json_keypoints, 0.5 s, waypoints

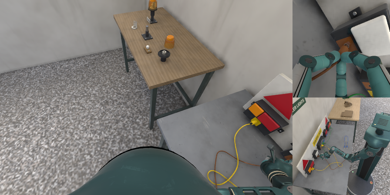R 237 -597 64, 35 -82 -45, -70 -55 45, 5, tips 0 -11 153, 7 4 151, -11 6 153. Base. Camera 102 5 700, 58 3 -81, 5 -100 0
{"arm": {"points": [194.8, -498.2, 117.3, 245.7, -590.2, 58.2, 228.3, -603.7, 69.4], "thumb": [0.0, -11.4, 152.7], "index": [6.9, 4.0, 150.8], "middle": [-10.9, 6.3, 153.2]}, "base": [0.0, 0.0, 0.000]}

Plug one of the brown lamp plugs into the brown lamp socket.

{"arm": {"points": [197.5, -503.4, 117.2, 246.8, -596.7, 59.3, 232.7, -607.6, 68.4], "thumb": [0.0, -6.5, 150.5], "index": [6.5, 4.3, 151.1], "middle": [-4.8, 3.2, 150.2]}}
